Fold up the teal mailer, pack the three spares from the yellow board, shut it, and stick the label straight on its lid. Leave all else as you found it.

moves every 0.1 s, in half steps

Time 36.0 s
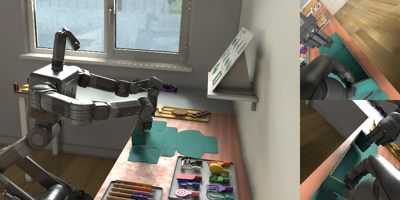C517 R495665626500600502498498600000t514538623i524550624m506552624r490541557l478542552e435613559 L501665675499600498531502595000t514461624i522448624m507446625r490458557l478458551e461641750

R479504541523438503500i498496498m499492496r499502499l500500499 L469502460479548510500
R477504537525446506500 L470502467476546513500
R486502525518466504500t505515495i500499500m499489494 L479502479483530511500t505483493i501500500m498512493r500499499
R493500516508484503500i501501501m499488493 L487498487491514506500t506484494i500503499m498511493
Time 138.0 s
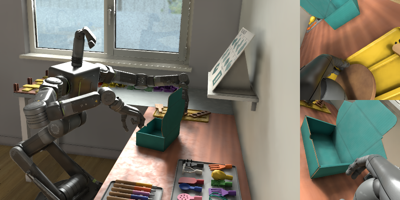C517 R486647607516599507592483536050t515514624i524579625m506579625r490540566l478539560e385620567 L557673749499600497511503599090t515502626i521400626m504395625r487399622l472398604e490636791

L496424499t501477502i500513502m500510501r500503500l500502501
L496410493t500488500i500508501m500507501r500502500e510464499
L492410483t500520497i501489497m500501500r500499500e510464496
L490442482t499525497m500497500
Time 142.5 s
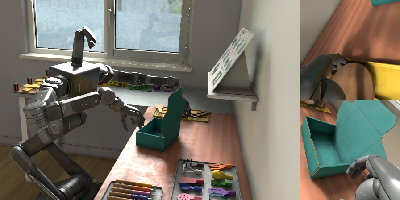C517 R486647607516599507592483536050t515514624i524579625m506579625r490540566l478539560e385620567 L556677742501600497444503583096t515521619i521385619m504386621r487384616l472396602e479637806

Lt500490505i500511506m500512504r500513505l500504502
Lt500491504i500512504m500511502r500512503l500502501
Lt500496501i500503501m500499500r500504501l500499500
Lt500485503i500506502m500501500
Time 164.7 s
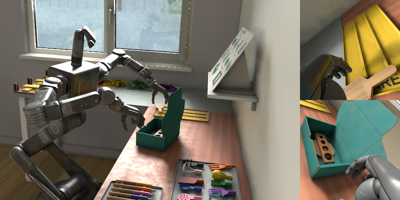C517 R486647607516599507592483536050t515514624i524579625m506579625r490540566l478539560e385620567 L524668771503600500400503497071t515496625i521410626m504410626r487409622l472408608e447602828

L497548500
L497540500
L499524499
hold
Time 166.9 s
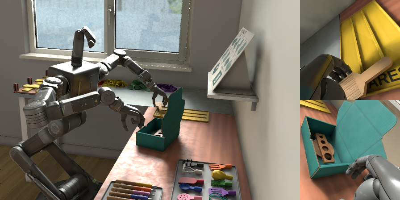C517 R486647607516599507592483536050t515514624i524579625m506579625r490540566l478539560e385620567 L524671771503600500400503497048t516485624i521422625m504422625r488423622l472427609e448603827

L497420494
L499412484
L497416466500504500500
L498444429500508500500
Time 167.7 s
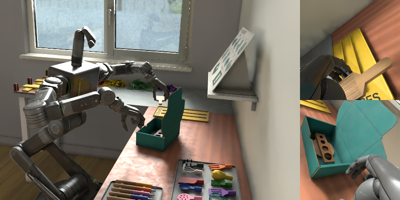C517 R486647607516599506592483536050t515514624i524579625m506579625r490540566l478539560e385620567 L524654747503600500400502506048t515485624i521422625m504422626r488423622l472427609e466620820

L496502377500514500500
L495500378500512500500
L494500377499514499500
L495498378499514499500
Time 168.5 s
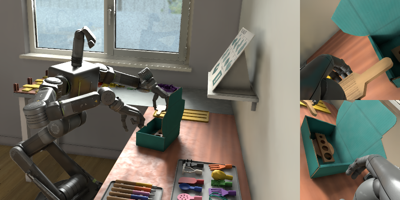C517 R486647607516599507592483536050t515514624i524579625m506579625r490540566l478539560e385620567 L523654696502600500403502525048t515485624i521422625m504422626r488423622l472427609e496640777

L495496378499512499500
L496496380499514499500
L495496381499514499500
L496496383499514499500
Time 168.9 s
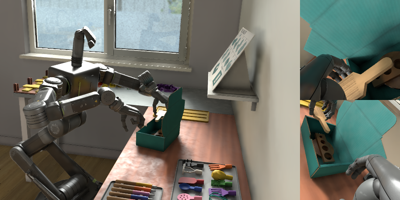C517 R486647607516599507592483536050t515514624i524579625m506579625r490540566l478539560e385620567 L523654675502600500406502533048t515485624i521422625m504422626r488423622l472427609e501639756

L496500385499512499500
L498520404500510500500
L498544426500508500500e492510446
L499564462e490524482
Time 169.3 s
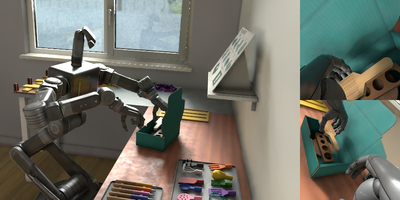C517 R486647606516598507592483536050t515514624i524579625m506579625r490540566l478539560e385620567 L523659654502600500408502540048t515485624i521422625m504422626r488423622l472427609e500639739

L499570487497502500500
L500562503
L499550504
L500528503
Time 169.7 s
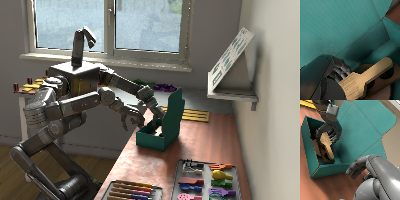C517 R486647607516598507592483536050t515514624i524579625m506579625r490540566l478539560e385620567 L523670653502600499409502541048t515485624i521422625m504422626r488423622l472427609e498645740

hold
hold
L497498503
hold
Lt500485498i500509499m500505499r500502500
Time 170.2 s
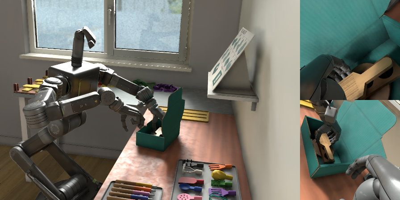C517 R486647606516598507592483536050t515514624i524579625m506579625r490540566l478539560e385620567 L523672653502600499409502541048t515485624i521422625m504422626r488423622l472427609e498646740

L500496503t500501500i500501500m500501500r500501500
Li500499500m500499500r500499500l500499500
Lt500501500i500498500m500498500r500498500l500498500
Lt500501500i500497500m500497500r500497500l500497500
Li500497500m500497500r500497500l500496500
Lt500507500i500492500m500492500r500492500l500487500
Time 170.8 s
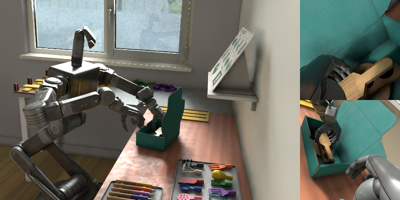C517 R486647607516598507592483536050t515514624i524579625m506579625r490540566l478539560e385620567 L523672653502600499409502541055t515489624i521419625m504419626r488420622l472424609e498646740

Lt500507500m500492500r500491500l500485500
Lt500505500r500493500
hold
hold
L499496501
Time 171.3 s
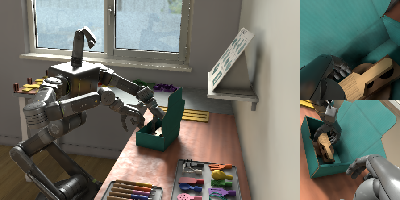C517 R486647607516598507592483536050t515514624i524579625m506579625r490540566l478539560e385620567 L523672653502600499409502541068t515495624i521412625m504412626r487411622l472409609e498646740

L499482501
L497460503
L494438508499502496500
L489424514497506494500
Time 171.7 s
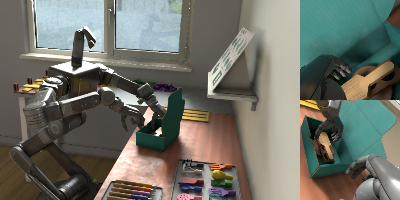C517 R486647607516598507592483536050t515514624i524579625m506579625r490540566l478539560e385620567 L522667653502600499409503541068t515495624i521412625m504412626r487411622l472409609e499643740

L480420525496510490500e514466520
L470414535492512486500e514468534
L472430534493512484500
L483460520
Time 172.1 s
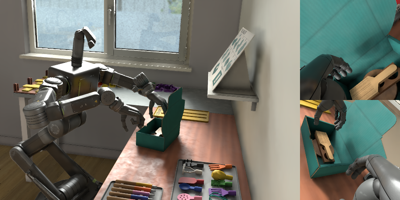C517 R486647607516598507592483536050t515514624i524579625m506579625r490540566l478539560e385620567 L519651658510599495412512546068t515495624i521412625m504412626r487411622l472409609e501637745

hold
hold
hold
hold
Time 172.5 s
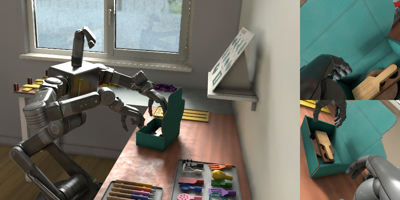C517 R486647606516598507592483536050t515514624i524579625m506579625r490540566l478539560e385620567 L517649659512599494413514548068t515495624i521412625m504411626r487411622l472409609e501637745

hold
L499498504
L500498506
hold
L499496504
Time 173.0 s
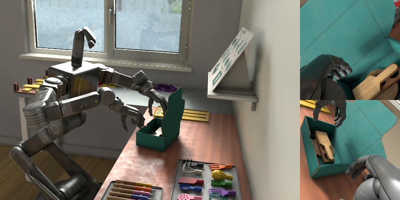C517 R486647607516598507592483536050t515514624i524579625m506579625r490540566l478539560e385620567 L517649659512599494413514548068t515495624i521412625m504412626r487411622l472409609e501637746

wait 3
Lt500502500i500497500r500501500
Lt500507500i501491500m500495500r500516496l501507502
Lt500513499i502489500m501488500r501540479l505532498
Lt500515499i502486499m502484500r502546455l508551478
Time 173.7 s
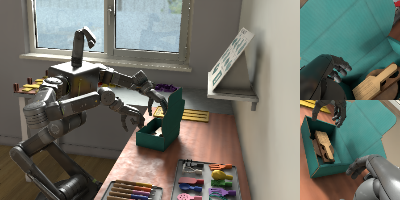C517 R486647607516598507592483536050t515514624i524579625m506579625r490540566l478539560e385620567 L517648659512599494413514548081t515501624i522404626m504407626r487429617l474420611e501637746

Lm502487500r503530451l506543454
Li501494499m501493499r501511466l502519454
Lr501501487l500502474
Lr500500496l500498491
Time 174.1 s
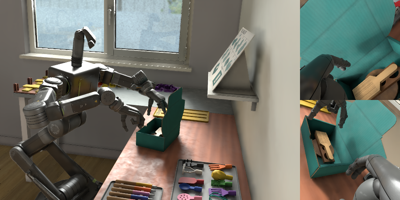C517 R486647607516598507592483536050t515514624i524579625m506579625r490540566l478539560e385620567 L517648659512599494413514548096t515512623i524395624m506394625r490460568l479462563e501637746

R501498504499496499500t500503500i500497500m500497500 L499494501497500497500t500493501i500503501m500503500l500499497
R518504516496478499500t500504500i499498500m500498500 L497470494486498477500t500491501i500508501m500508500
R539512529493458496500t501511499i499495500m500495499r500500498l501500498 L497442486475496455500t500492501i500510501m500511500
R552518538492446494500t500502500i500499500m500499500r499500500l501500500 L496426482469494440500t500494500m500505500
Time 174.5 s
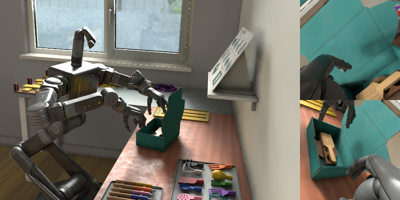C517 R489649609516598507586483549043t515519624i523577625m506577625r490540566l478539559e390622567 L518643657527595486416530545087t515504624i524403627m506401625r490460566l478461560e501636746

R555518538490442493500t500499500r500500501 L496424479469494438500t500499500i500501498e503488492
R552518538489442494500r500500501l500500501 L496426476468494439500t500491501i500496500m500504500r500500499l501500499e503490489
R551518537490442493500 L499426476468494439500t500499500i500499499m500503500e500492486
R548530534490446493500 L509426469468494439500t500492500i500504500m500504500e499496482
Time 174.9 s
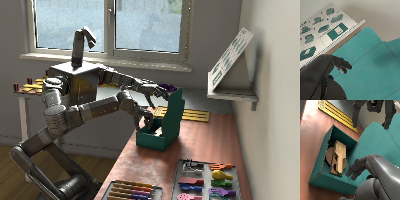C517 R500653616517598507560484579043t515518624i524576625m506576625r490540566l479539560e407626572 L519628652563572470435570531078t515498625i524403626m506406625r490460566l479461560e502635744

R541542530492454494500 L523426461471496442500t500486500i499510500m500506500r500500497l500500497e499494476
R525556520494472497500 L548440447478498455500t500503500i500500499m500499500r500500501l500500501e499490470
R511556509497488497500 L567454440485498470500i500498500m500498500r500500501l500500501e499486467
R501536501 L551472458493500484500
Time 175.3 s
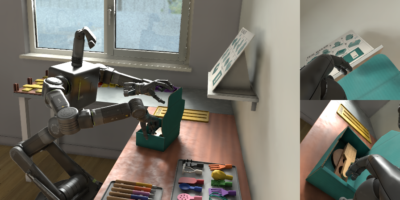C517 R506662620518598507541486590044t515518624i524576625m506576625r490540566l479539560e416630577 L526616643581545463459589518070t515493625i523409626m506408625r490460565l479461559e502632739

R497512500499500499500 L521486485497500494500
hold
hold
L500500503
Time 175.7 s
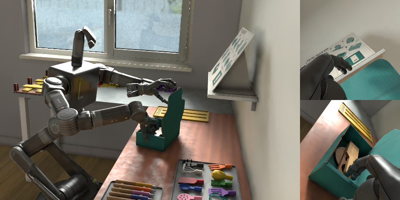C517 R506665620519598507540486590044t515518624i524576625m506576625r490540566l479539560e416631577 L531613639583541462463591516080t515500625i524406626m506406625r490460566l479461560e502632737

hold
hold
L500500500
hold
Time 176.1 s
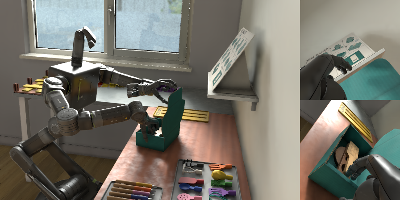C517 R506665620519598507541486590044t515518624i524576625m506576625r490540566l479539560e416631577 L531614639583541463462591516080t515500625i524406626m506406625r490460566l479461560e502632737

hold
hold
R500510503 L513498496
R500522503 L528502489
R500530503 L537508486500500497500
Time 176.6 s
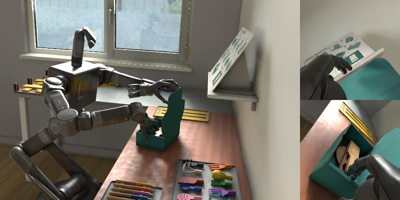C517 R506667620519598507540486590044t515518624i524576625m506576625r490540566l479539560e416632577 L534614638583541463462591516080t515500625i524406626m506406625r490460566l479461560e501632736

R499528501 L531516486
R497528503 L516526493
R497524503500500500500 L503534500499500499500e497516503
R497524500500500503500 L490530507493500487500e496522507
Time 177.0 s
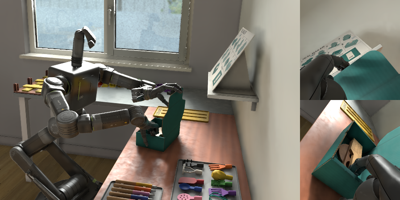C517 R506670620520598507540485590044t515518624i524576625m506576625r490540565l479539560e415634578 L538619636584540462464592516080t515500625i524406626m506406625r490460566l479461560e501634736

L483524511489500474500e494528508
L477520511487500470500
Rr500499502 L477520511489500474500i500503501m500501500
Rr500499503 L477520511493500484500t500495500i500507501m500504500r500500499l500500499
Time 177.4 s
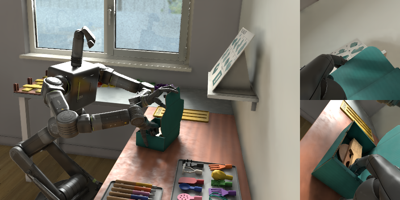C517 R506671620521598507540485590044t515518624i524576625m506576625r490541564l479539560e415635578 L534621638589522460480598509083t515500625i524399624m506406625r490460566l479461560e499640738

L479522513497500491500t500489501i499511502m500506500r500500497l500500497
L482522510499500496500t501487501i499514503m500507500l501500497
Rr500499504 L486524508t500493501i499512503m500503500r500500497
L491528506t500501500i499511503m500500501r500500497l501499498
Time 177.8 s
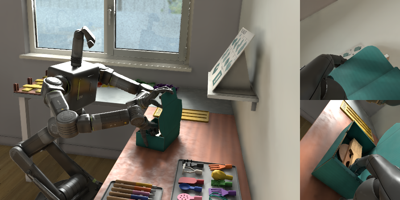C517 R506671620521598507540485590044t515518624i524576625m506576625r490540565l479539560e415635578 L529622640590516459485599506071t515490626i524396623m506410625r490460563l479461557e499642739

L494532506t500505499i499511502m500499500l500500498
L497540503t500511499m500496500r500499503l500500502
L500546503504500504500i500516503l500501504e496512504
L504556501507498507500i500520504e496512504
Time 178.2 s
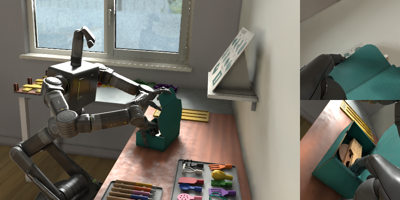C517 R506670620521598507541485590044t515518624i524576625m506576625r490540566l479539560e415635578 L526625641590516459485599505087t515498625i524391621m506403625r490459564l479461558e498644739

L510562499507498510500i499524506r500500502
L511554497507500513500i499521504r500501501
L509546497508500514500i499514502
L509546497510500518500m500501500
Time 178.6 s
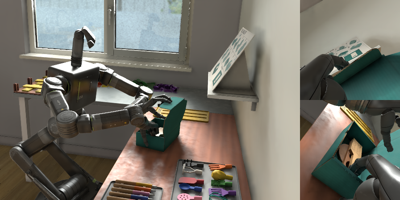C517 R506670620521598507540485590044t515518624i524576625m506576625r490540566l479539560e415635578 L527635641588524460478597509080t515501625i524407626m506405625r490460566l479461560e497647740

R497520500r499500503 L507540499511500520500
R497506500 L490510507510500518500e504494504
R497486500 L466474520507500516500i499510501e510484507
R497462500 L449440534506500514500e513474510
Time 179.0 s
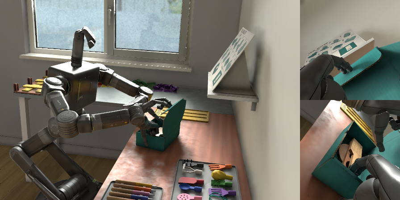C517 R506670620519598507541486590044t515518624i524576625m506576625r489539567l479539560e415634578 L525638642585535461468594514078t515501625i524411626m506405625r490460566l479461560e497647741

R497438503 L442422549508498517500i499506500e513468513
R496418501r501500499 L444416572510498521500i500502500e515460524
R496418501 L453428580513500524500i500496500
R497444500r501500498 L473456558510500518500i501491499
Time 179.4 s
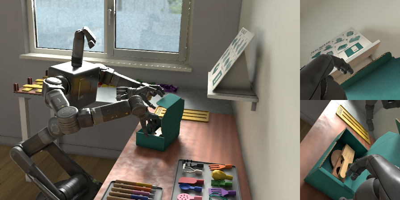C517 R506657619518598507541486590044t515518624i524576625m506576625r490539568l479539560e417628577 L515624653580549464455587520076t515501625i523415627m506405625r490460566l479461560e500640745

R500476503 L489482525i501491499
Rr500501499
hold
Li500499500
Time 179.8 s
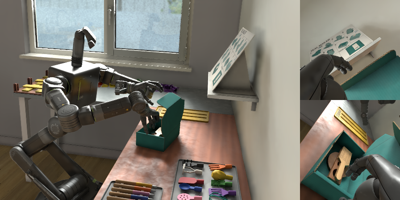C517 R506654619518598507541486590044t515518624i524576625m506576625r490540566l479539560e417627577 L514622656578553465452585522080t515501625i524406626m506405625r490460566l479461560e501639746

hold
hold
L499498504
hold
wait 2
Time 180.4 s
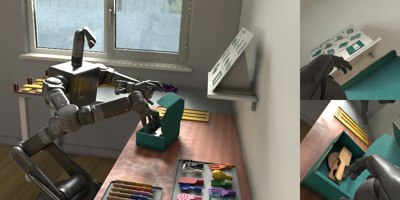C517 R506654619518598507541486590044t515518624i524576625m506576625r490540566l479539560e417627577 L513622657578553465452585522080t515501625i524406626m506405625r490460566l479461560e501639746

R494486491511522503500t500503500i500497500m500497500e480494489 L520506526501510516500t500499500i500502500m500503500
R492474480521542507500t500505500i500495500m500495500 L539512548504520533500t500493500i500508500m500509500
R490466473527556507500m500495500 L551516565504526541500t500490500i500511500m500512500
R490466476528556509500t500504500i500495500m500495500 L548518565504528544500t500490500i500511500m500512500e487480629
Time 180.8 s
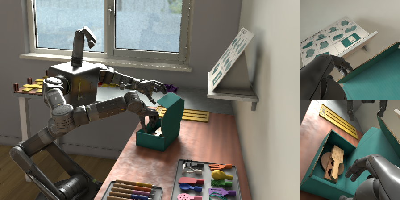C517 R505651617517598513556480580037t515521624i524573625m506573625r490540566l479539560e411626574 L518624662567563461443578527072t515497625i524410626m506411625r490460566l479461560e500638761

R489466474528558509500t500501500i500499500m500499500 L549520564504528544500t500490500i500511500m500512500e480472624
R489466472530558507500t500505499i500497499m500497499r500500499l500500499 L551518563504526544500t500491500i500511500m500512500e474466616
R489468472530556507500t500501500i500498500m500498500r499500500l501500500 L551518563504526544500t500491500i500512500m500512500
R490468473530556507500t500504500m500497500r500500499l501500500 L548518560503526542500t500491500i500506500m500505500
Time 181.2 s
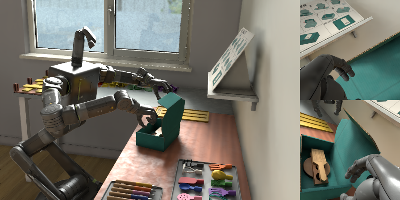C517 R503644611520595526585470543029t515525624i524569625m506569625r490540566l479539559e400624570 L528630675534581453428555543042t515484625i524426626m506428625r490460566l479461560e496632783

R490470473530556510500t501511497i499495499m500495498r500500497l500500498 L553520560501524544500t500491500i500506500m500504500
R494470472530556510500t500502500i500499500m500499500r501500500l499500500 L556518554498518547500t500494499i499505499m500504499r500500499
R500476472531554511500t500498500i500501500m500501500r500500501l500500501 L562514543494508548500t500499500i500502500m500502500r499500500
R509478469532554510500t499494502e484482496 L563512530490498547500t500497499i500502500
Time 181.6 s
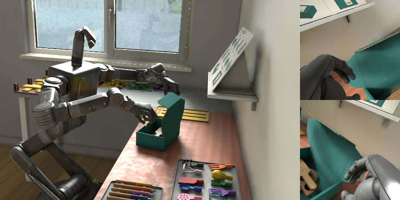C517 R502638606525590536596472503023t515529623i524567625m506567625r491540565l478539559e394621568 L538633686502586449421533552028t516476624i523433625m506433625r490460566l479461560e492628792

R517482466535554510500m500502501 L562512517487486544500t500488498i500505499m500504499r500500499l500500498
R524484465537552512500 L559510506486476540500t500498500i500499500m500499500r501500500l501500500
R534492463538550513500 L554506497487470535500i500498500l500500501
R544496462540548512500 L551502492487466532500r500500501l500500501
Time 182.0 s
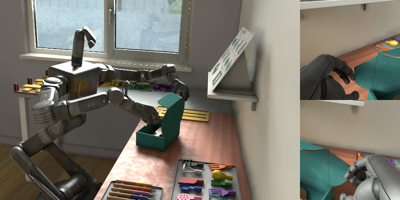C517 R508635600533582547592484463028t515525625i524569625m506569626r490540566l479539560e394619568 L550635687486579441408513538024t515472624i524433625m506433625r491460565l479461559e494629788

R550500462542548512500 L551500489486464531500
R548500463540544512500 L548500489487464530500e516496468
R533500476527528507500 L530500493491476520500e510492482
Le506496492
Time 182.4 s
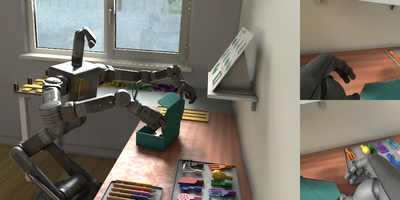C517 R517635593541572555579501439028t515526625i524569625m506569626r490540566l479539560e401620570 L558636685486572432402498518028t515474624i524432625m506432625r490460566l479461560e497628782

hold
hold
R499496501500502500500
R499498501
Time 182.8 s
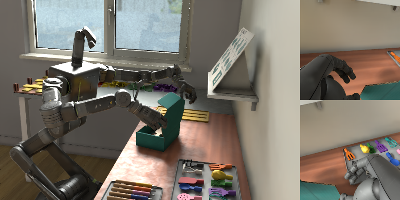C517 R517635593542571556578503437028t515526625i524569625m506569626r490540566l479539560e401620570 L559635685486571431401496516028t515474624i524432625m506432625r490460566l479461560e497628782

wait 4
L497496500
hold
hold
R503498514499500499500 L490498487500500497500
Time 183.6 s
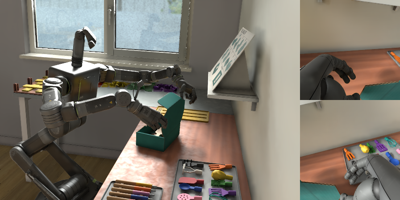C517 R517635593543571556577504436028t515526625i524569625m506569626r490540566l479539560e401620570 L559635685486571431401496516028t515474624i524432625m506432625r490460566l479461560e497628782

R507498527497500497500e508494503 L483498474499500496500
R511498537497498497500 L478498466499500496500
R511498537499500496500 L479496467499500496500
R511500537499500496500 L480498469499500496500
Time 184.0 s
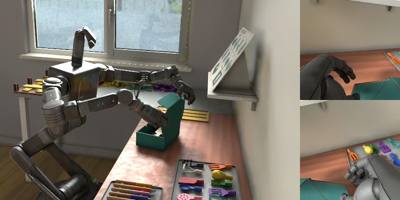C517 R520635599544571555577501437028t515526625i524569625m506569626r490540566l479539560e404619570 L556635679488571431401499516028t515474624i524432625m506432625r490460566l479461560e498629780

R510500533499500496500 L480498472499500496500
R507498521 L486498480
R501498510499500499500 L493496493499500499500
hold
